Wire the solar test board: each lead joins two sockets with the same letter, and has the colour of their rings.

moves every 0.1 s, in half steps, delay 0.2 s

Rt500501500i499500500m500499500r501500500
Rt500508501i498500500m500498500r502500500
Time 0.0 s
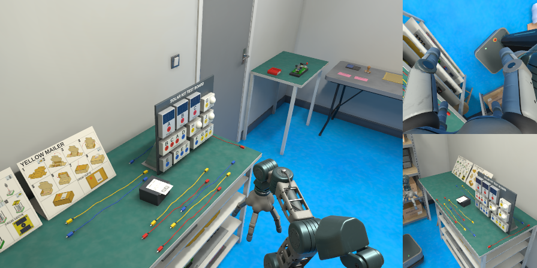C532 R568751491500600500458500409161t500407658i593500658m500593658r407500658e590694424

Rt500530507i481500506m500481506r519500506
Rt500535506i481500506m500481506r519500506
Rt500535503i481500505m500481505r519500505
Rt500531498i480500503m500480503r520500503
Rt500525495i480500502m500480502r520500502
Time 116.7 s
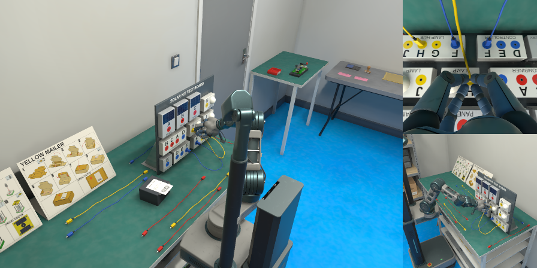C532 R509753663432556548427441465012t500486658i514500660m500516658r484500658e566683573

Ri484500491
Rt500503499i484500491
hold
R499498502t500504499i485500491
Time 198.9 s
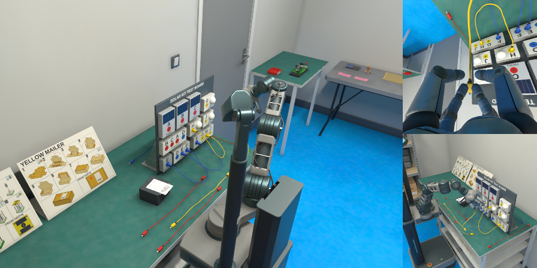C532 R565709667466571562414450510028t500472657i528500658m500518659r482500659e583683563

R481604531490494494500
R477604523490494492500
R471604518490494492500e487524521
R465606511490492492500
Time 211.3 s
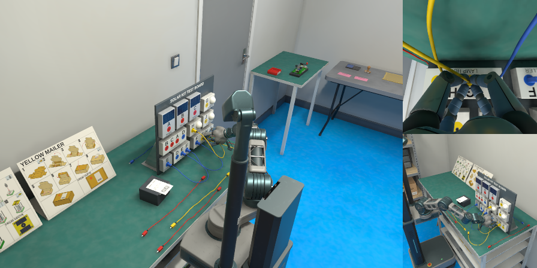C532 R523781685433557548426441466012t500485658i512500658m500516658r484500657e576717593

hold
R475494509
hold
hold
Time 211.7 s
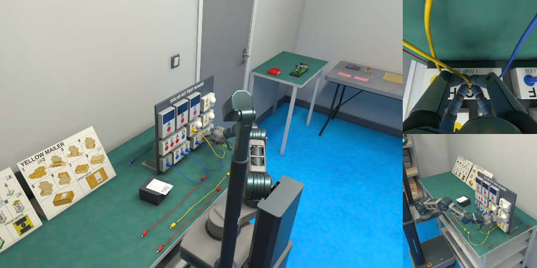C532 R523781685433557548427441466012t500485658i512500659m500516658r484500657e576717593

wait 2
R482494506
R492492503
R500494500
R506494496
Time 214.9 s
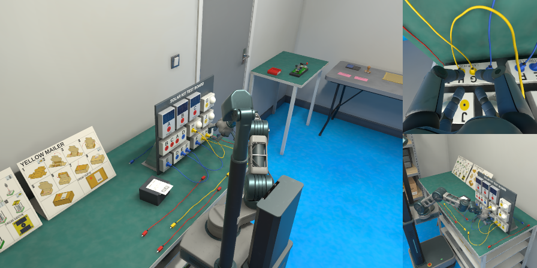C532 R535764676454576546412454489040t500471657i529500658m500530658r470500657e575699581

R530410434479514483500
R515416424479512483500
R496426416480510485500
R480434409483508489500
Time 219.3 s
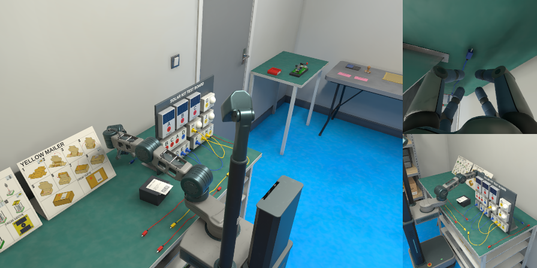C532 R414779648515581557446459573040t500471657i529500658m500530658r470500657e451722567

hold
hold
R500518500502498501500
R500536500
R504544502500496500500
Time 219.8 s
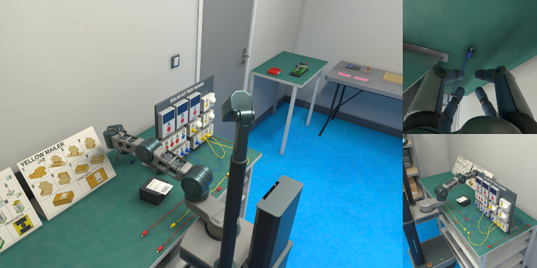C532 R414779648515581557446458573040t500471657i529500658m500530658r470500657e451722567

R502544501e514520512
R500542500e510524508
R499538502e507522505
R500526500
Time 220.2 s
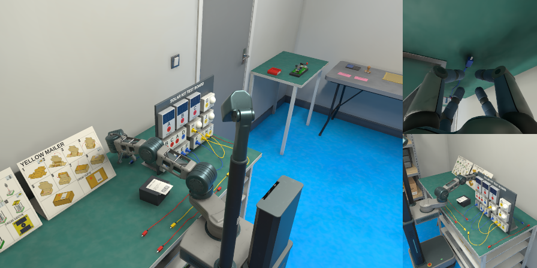C532 R414788648514580558444458571040t500471657i529500658m500530658r470500657e455724570

R500516500
hold
hold
hold
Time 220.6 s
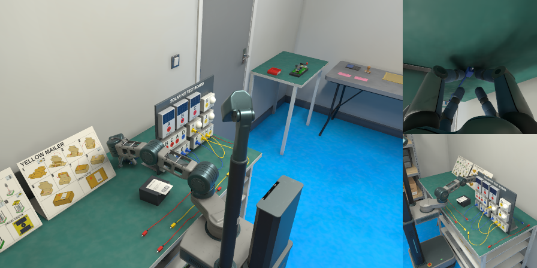C532 R414794649513580558444458571040t500471657i529500658m500530658r470500657e456728570

R500498500i501500499
hold
Ri501500500
hold
Ri500500501
Rt500504500i495500500
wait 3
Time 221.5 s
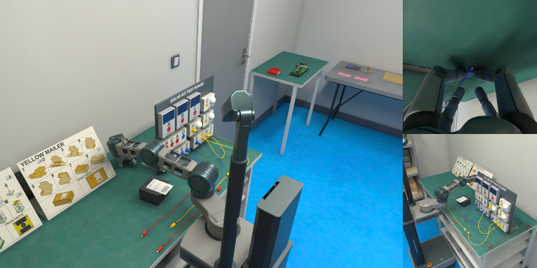C532 R414794649513581558444458571039t500472657i528500658m500530658r470500657e456728570

hold
hold
hold
hold
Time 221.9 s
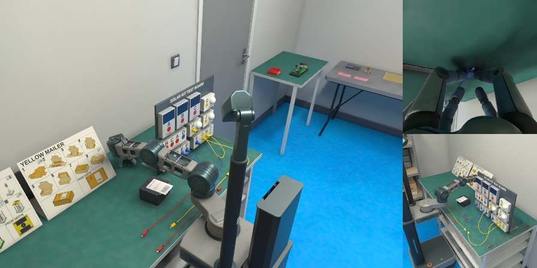C532 R414794649513581558444458571036t500475657i524500657m500530658r470500657e456728570

hold
hold
R500502500
R500506500
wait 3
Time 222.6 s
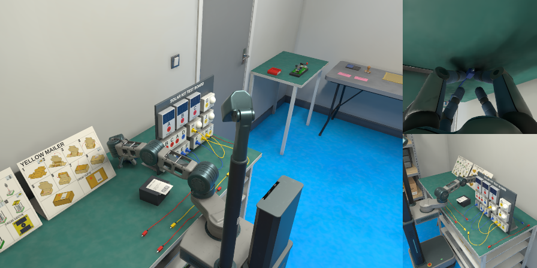C532 R414794649513581558444458571036t500476657i524500657m500530658r470500657e456728571

Rt500511500i492500500
Rt500513500
Ri492500500
Ri492500500
Ri492500500
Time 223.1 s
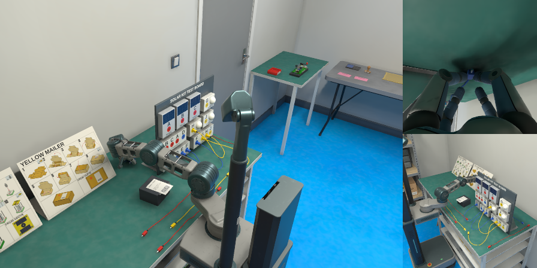C532 R414794649513581558444458571030t500482658i522500658m500530658r470500657e456728571

hold
Ri490500498
hold
hold
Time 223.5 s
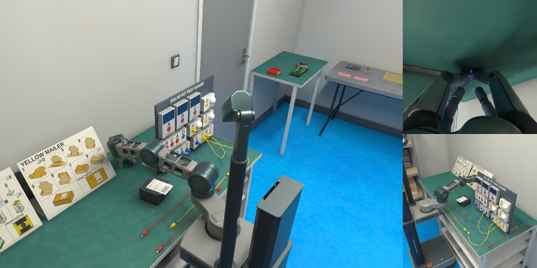C532 R414794648513581558444458571029t500483660i521500661m500530658r470500657e456728570

R513492490
R523482475500502500500
R527478457
R520484441500504500500i489500497
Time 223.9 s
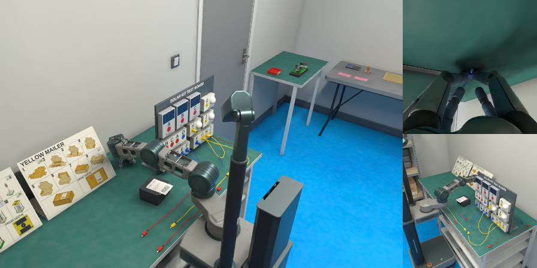C532 R414794647513581558444458571029t500483660i521500662m500530658r470500657e457726570

R513494432498506499500e521484470
R510500428498506499500t500505498
R506504429498506499500
R502504429500506500500i489500497
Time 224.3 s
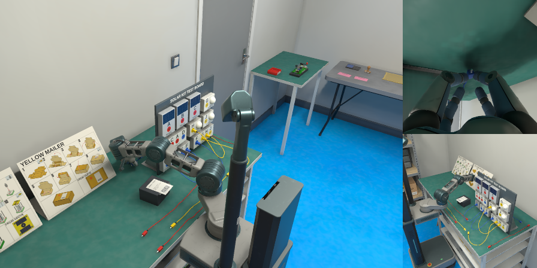C532 R419790636514581558446458573029t500483660i522500663m500530658r470500657e463720566

R495504429500508500500
R493504430501508498500
R484506430499508497500
R480508435498508499500
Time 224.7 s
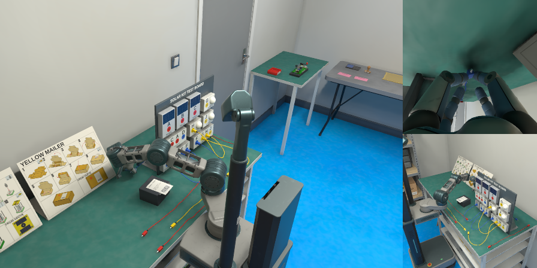C532 R420791621516581557450457575028t500484659i522500664m500530658r470500657e464719558

R481510447500508500500
R483510454500508500500
R483508463498508499500
R486506470500508500500
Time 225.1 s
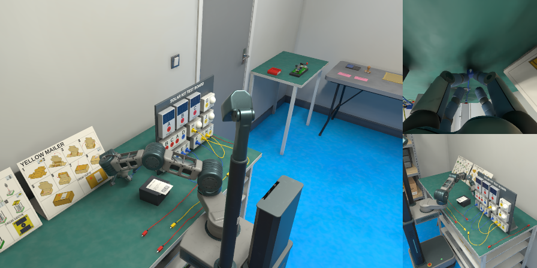C532 R416792608520581556453458578028t500484659i522500664m500530658r470500657e459719551

R492504484500506500500
hold
hold
hold
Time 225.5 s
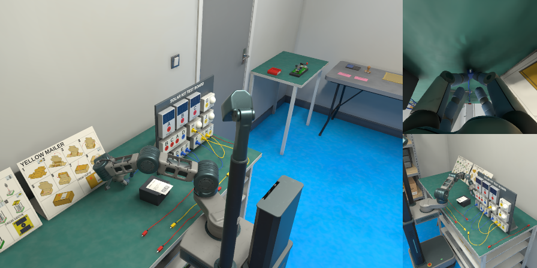C532 R413793602523581555458458580028t500484659i521500664m500530658r470500657e454721547

Rt500489498i508500500
hold
Rt500490497i508500500
Rt500489499i508500499
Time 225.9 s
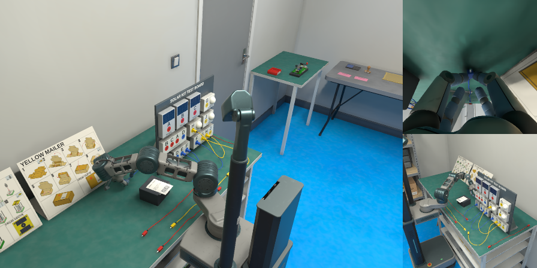C532 R413793602523581554458458580030t500482659i521500663m500530658r470500657e454721547

Rt500495501
Rt500499502i509500500
Rt500502502i509500502
R500502500t500503502i505500503
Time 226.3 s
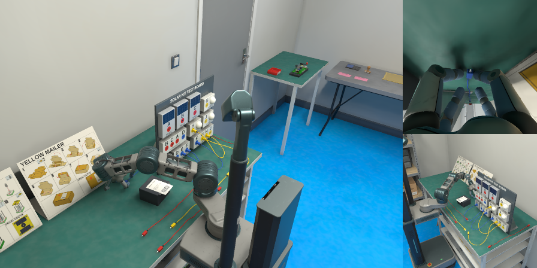C532 R413794601523581554458458580044t500468657i525500661m500530658r470500657e454721547

Rt500503502i498500502
Rt500503502i493500501
Rt500501500i492500500
Rt500498499i495500500
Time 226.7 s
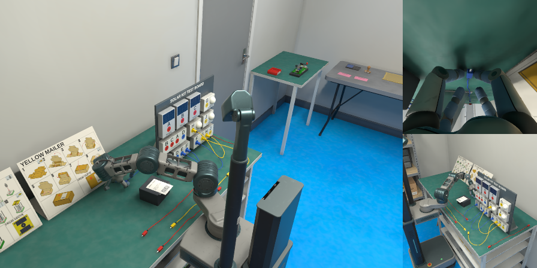C532 R413793601523581554458458580040t500471659i526500661m500530658r470500657e454721547

Rt500495497i502500500
Rt500492497i505500500
Rt500491497
Rt500496498i506500501
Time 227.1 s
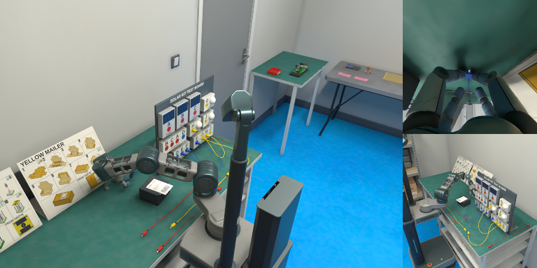C532 R413794601523581554458458580040t500472658i520500662m500530658r470500657e454721547

Rt500501500i508500501
Rt500506502i510500502
Ri512500503
hold
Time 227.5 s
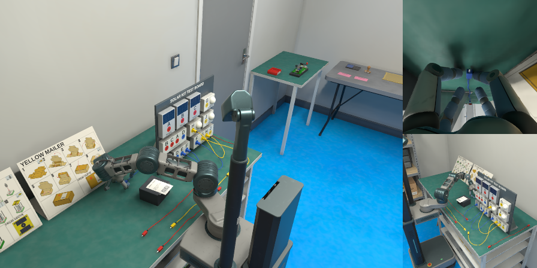C532 R413794601523581554458458580046t500466655i523500661m500530658r470500657e454721547

Ri509500503
Ri507500503
Ri506500503
Ri505500503
Ri507500503
hold
Ri509500502
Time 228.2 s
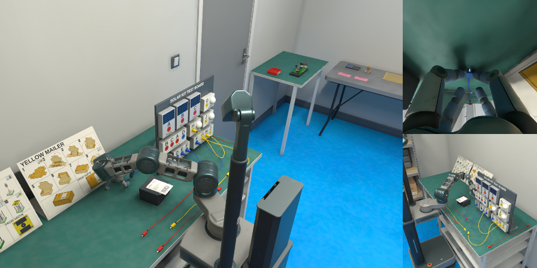C532 R413793601523581554458458580040t500471657i523500662m500530658r470500657e454721547

Ri511500501
R499500502498500499500i510500500
R499486502493500501500
R499474502487500505500i509500501
R502468505476500511500i501500500
R504468506468500515500i496500497
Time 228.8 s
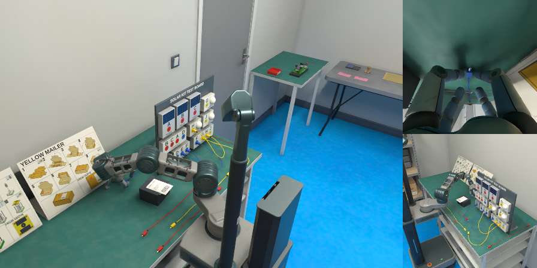C532 R413793601523582553458459581040t500471657i530500662m500530658r470500657e454720547

R503472508463500515500i497500497
R501478507463500515500
R502484510463500517500i499500497
R504488510463500517500i499500498
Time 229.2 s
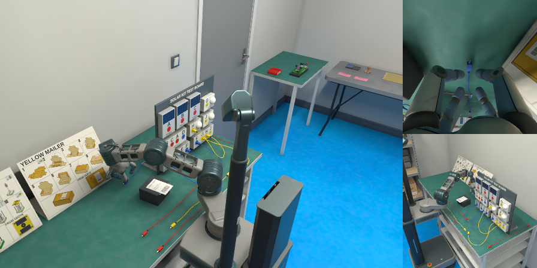C532 R413787602515592535461473588040t500471657i529500660m500530658r470500657e462714555

R504494510461500516500
R503498508466488514500
R504500506477456508500
R503498503490422502500
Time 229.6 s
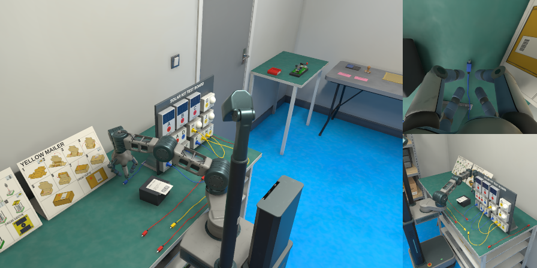C532 R413784603504599510463493593040t500471657i528500658m500530658r470500657e472720566

R500500500497398501500
R500500500499390502500
R502500501499388502500
R500498500500388500500e507510509
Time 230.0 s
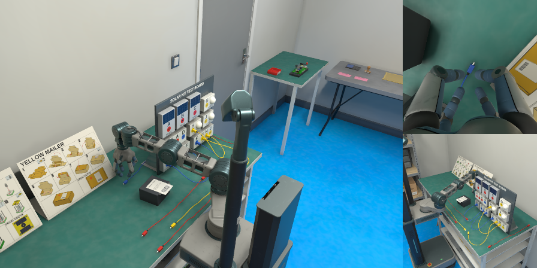C532 R414784603500600501423500564040t500471657i528500658m500530658r470500657e477727572

R498500499500386500500
R498500499500386500500e498508506
R501500503500388500500e497506501
R500500500500388500500e494508498
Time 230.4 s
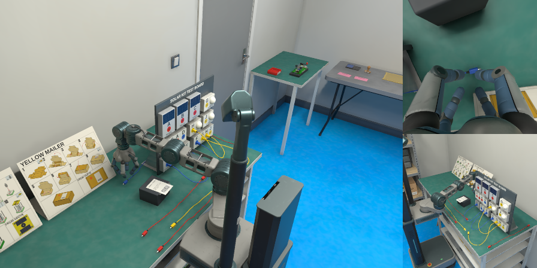C532 R414784603499600500401500487040t500471657i528500658m500530658r470500657e479728574

R500500500500388500500e493502495
R500500500500388500500
R500500500500390500500e499494497
R500500500500398500500
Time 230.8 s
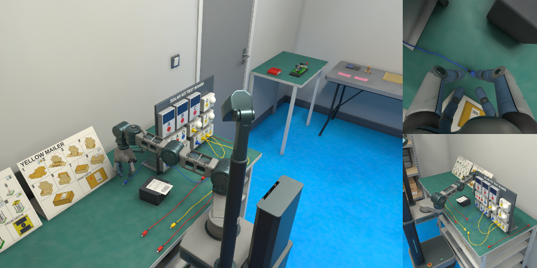C532 R414784603499600500442499419040t500471657i528500658m500530658r470500657e479730574

R499500497500414500500e501496498
R502500501500436500500
R500500500500464500500
hold
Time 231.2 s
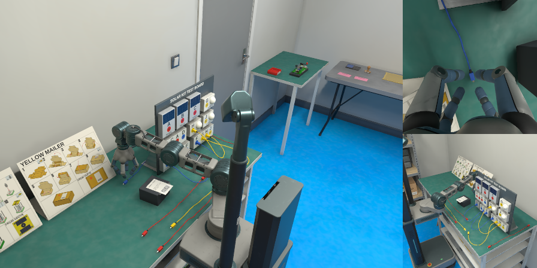C532 R414784603500600499511499401040t500471657i528500658m500530658r470500657e478730574

R500500500500498500500e502488494
hold
hold
hold
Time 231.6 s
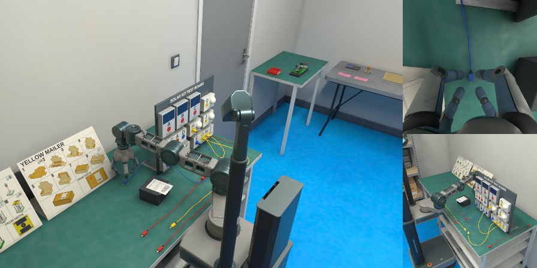C532 R414784603500600499527499404040t500471657i528500658m500530658r470500657e478730574

R506526502503496499500
R509552504503492499500
R507554503
R501542503
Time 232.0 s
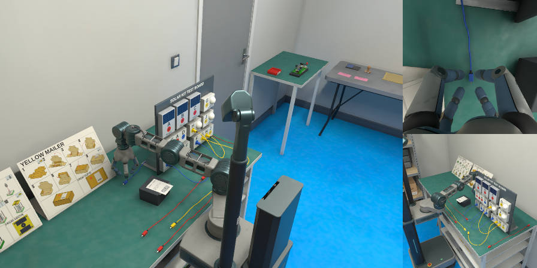C532 R414786603500600500528500404040t500471657i528500658m500530658r470500657e479728574

R500528500
R500516500
R500508500
R500502500
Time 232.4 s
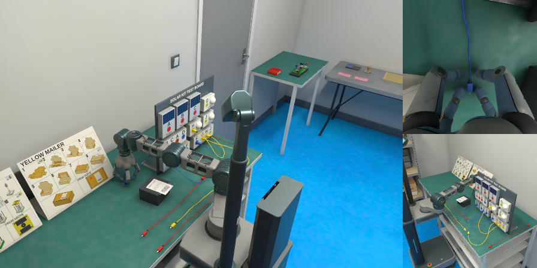C532 R415795604501600501530500405040t500471657i528500658m500530658r470500657e481733574

R500498500
hold
R500498500
hold
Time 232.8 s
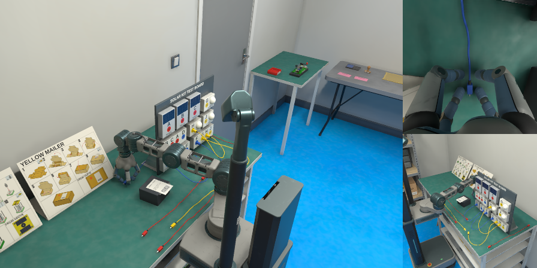C532 R415796604501600501530500405040t500471657i528500658m500530658r470500657e481734575

hold
Rm500493501r507500501
hold
Rm500493501r507500501
Rm500491500r509500500
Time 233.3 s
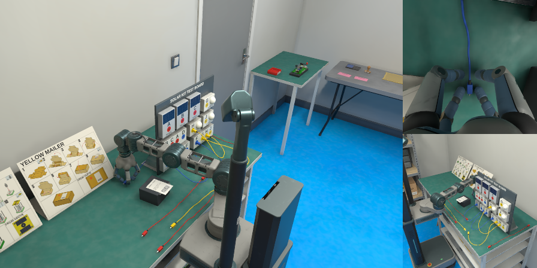C532 R415796604501600501530500405037t500471657i528500658m500527658r473500658e481734575

Rm500492499r508500499
Rm500493499r507500499
Rm500490497r509500498
Rm500487495r513500496
Rm500484493r514500495
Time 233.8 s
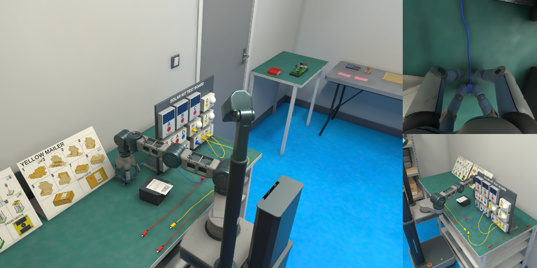C532 R415796604501600501530500405030t500471657i528500658m500520659r480500659e481734575

Rm500483492r517500492
Rr516500492
hold
hold
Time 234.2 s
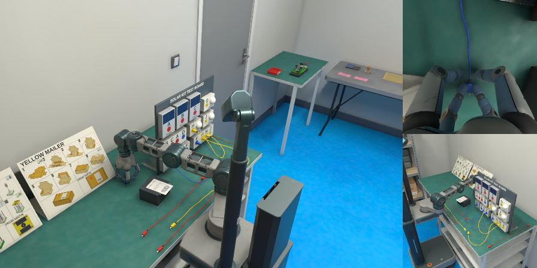C532 R415796604500600501530500405028t500471657i528500658m500519659r481500660e481734575

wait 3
Re499466497
Re498444499
Re499422502
Re497400503
Re496420500
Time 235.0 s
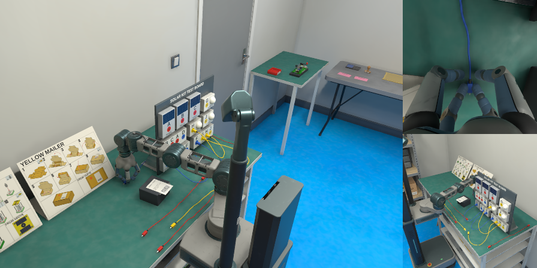C532 R415796604501600501530500405028t500471657i528500658m500519659r482500659e481734575

Re490444498
R500500500e488452497
Re491460496
hold
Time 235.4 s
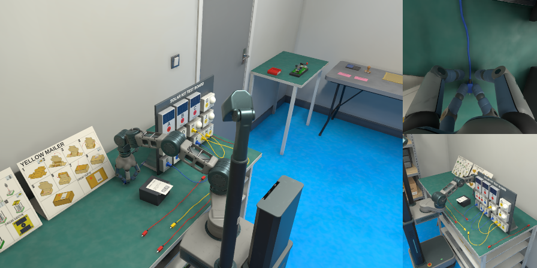C532 R415796604500600501530500405028t500471657i528500658m500519659r482500659e480717575

hold
hold
R500488496500506500500
R501472492500512500500
